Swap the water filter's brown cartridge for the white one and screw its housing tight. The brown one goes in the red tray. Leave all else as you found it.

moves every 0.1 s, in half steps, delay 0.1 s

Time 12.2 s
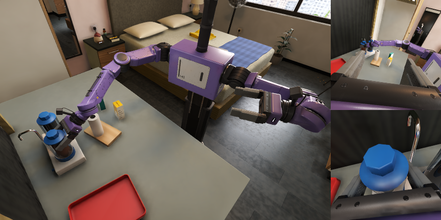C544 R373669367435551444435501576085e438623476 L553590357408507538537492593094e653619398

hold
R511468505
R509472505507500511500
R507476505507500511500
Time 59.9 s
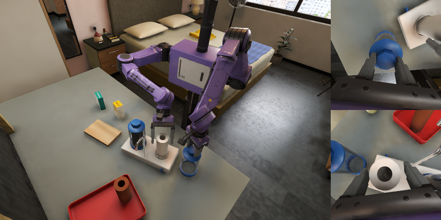C544 R498667372499581441400499500081e443618469 L532661357500600500455500589045e569563421

R496430589484504499500 L481378510500546500500e544470520
R492436603478506500500 L479372512500552500500e546474516
R482452610476506500500 L475370512500556500500
R468468605474506502484 L469376515500558502500
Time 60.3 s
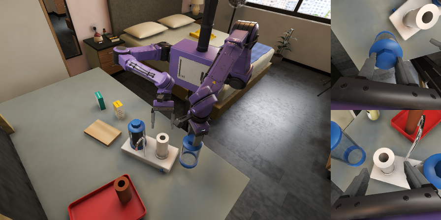C544 R497655388497574433400499503081e435613483 L529640359501600500482500598045e577559424

R448488587474508502500e450522609 L454390522500558502500
R428504565474508500500 L437410530500558502500
R409506533474506500500 L413438540500558500500
R398498502474506500500 L398464546500558500500
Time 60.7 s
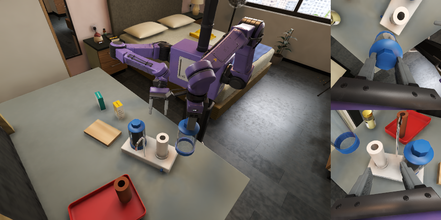C544 R486653403493561421400499508065e427618503 L519620364500600500522500598045e577558424

R399484475476506500500 L394484546500554500500
R410474460478506500500 L405496539500546500500
R434474460482504502500 L430502529500534502500
R457480470488502501500 L456504518500522502500
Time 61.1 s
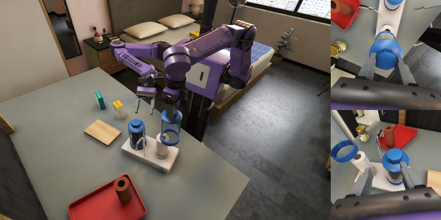C544 R470650399491550414401500511065e426621513 L503618371501600500548500588045e569562422

R479488486 L479502510
L493500507500504500500
hold
R502500500
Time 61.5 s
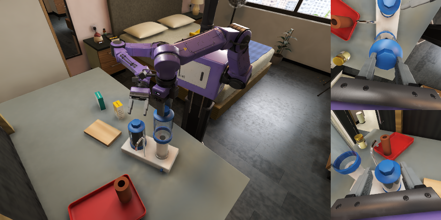C544 R466648396490547412401500511065e426622514 L499619373500600500554500584045e567563422

hold
R502502498
R499504494 L502506498
R499510486 L502514500500498500500
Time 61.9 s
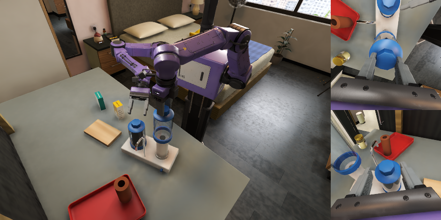C544 R467648395490547412401500511065e426622514 L499619373500600500554500584045e567563422

R499520472 L502534500500494500500
R498528460 L502554500500490500500
R498530454 L502578500500488500500
R498526456 L502594500500486500500e492508497
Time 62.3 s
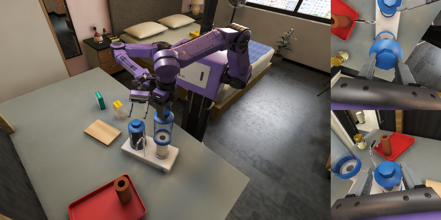C544 R466652390490547412401500511065e426623508 L499626373500600500550500586045e566564422

R499516466 L502604502500486500500
R498508480 L502604502500486500500
R499502492 L502594502500486500500
R500500498 L500578502500486500500
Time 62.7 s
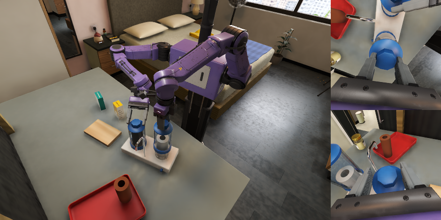C544 R466655385490547412401500511065e427624504 L499646373500600500542500591045e563566421

L500558502500488500500
L500538502500488500500
L502524500500490500500
L502514502
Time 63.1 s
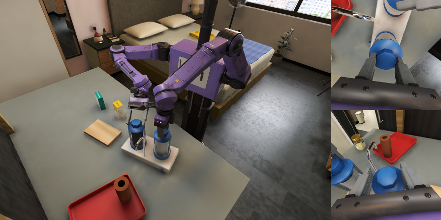C544 R466655385490547412401500511065e427624504 L499654373500600500536500593045e561568421

R500502500500500500476 L500514502500496500500
hold
hold
hold
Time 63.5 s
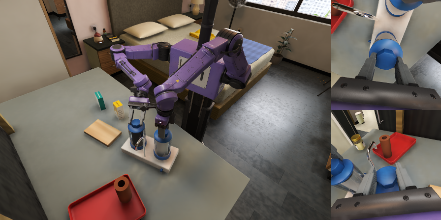C544 R465655385490547412401500512045e427624504 L499654373500600500533500594045e560568421

hold
hold
L500514500500524500500
L500514500500550500500
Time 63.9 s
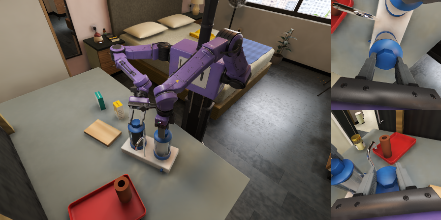C544 R465655385490547412401500512045e427624504 L499654373499600500540501592045e561568421

L500514500500586500500
L502514498500610498500
L503514494498628500500e532506453
L500514496500634502500e535510446
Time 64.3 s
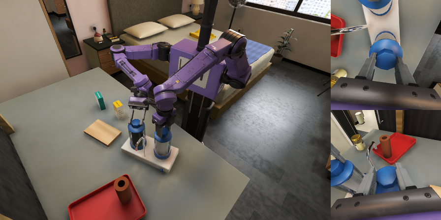C544 R466655385490547412401500511045e427625504 L499655373500600500587500548045e564568415

L500502498502634500500e537512444
L502502500502634500500
L502500500502634500500
L504500500502634500500
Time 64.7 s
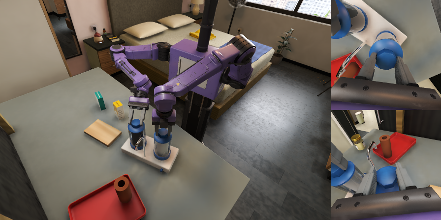C544 R465655385490547412401500511045e427624504 L498655373500600499598500479045e570571406

L504500500502634498500e531528447
L504500500502634498500
L504500500502634498500
L506498499500634498500
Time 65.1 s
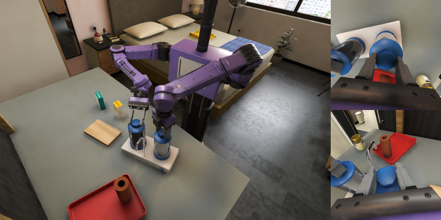C544 R465655385490547412401500511045e427624504 L498655373499600500552500415045e575575398

L506498497500634498500e524538456
L506498497500634498500
L506498497500634498500
L506498495500634498500e517542464
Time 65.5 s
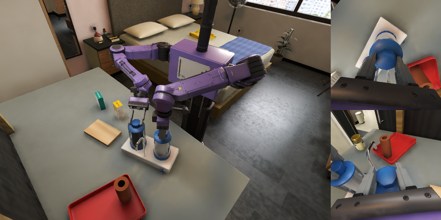C544 R465655385490547412401500511045e427624504 L498656374500600500464500407045e579582390

L506498495500634498500
L506498495500634500500
L505498493500634500500e513544471
L505498493500634500500
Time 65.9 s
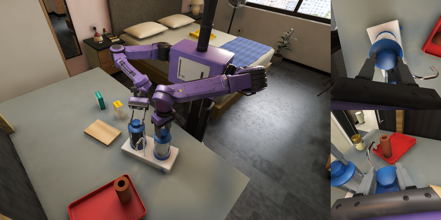C544 R465655385490547412401500511045e427624504 L498656374500600500412500453045e581589385

L505498493500632500500
L503498494500632500500e508542477
L503498494500634500500
L503498494500630500500e506546479
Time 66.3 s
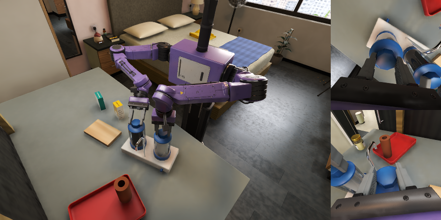C544 R466655385490547412401500511045e427624504 L499656374500600500405500532045e582597381

L503498494500614500500
L501498494500590500500
L501498494500554500500
L501498494500526500500
